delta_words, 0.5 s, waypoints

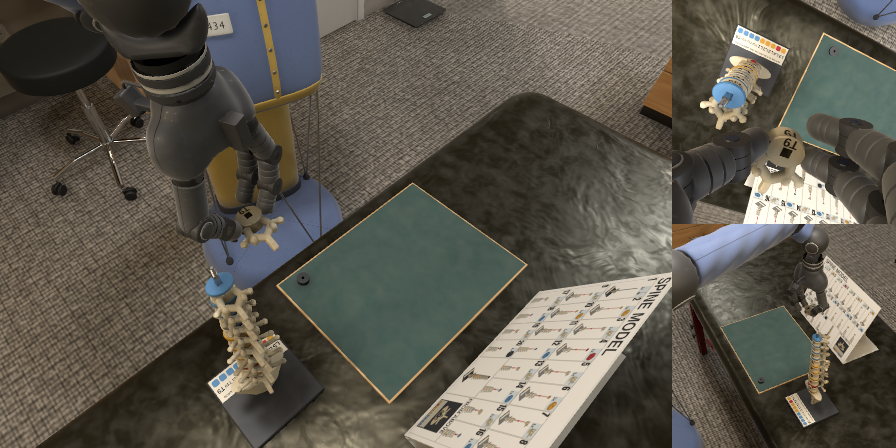R -118 400 327, 8 100 5, 45 -7 89, 25, tips 0 -22 176, 15 26 178, -15 24 180. Base. Camera 1551, -2 79 61, 100 3 0

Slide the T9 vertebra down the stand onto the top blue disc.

R left 44 down 17 near 43 tipaway 0 close 15t500507498i500500500m500489497 B500500500
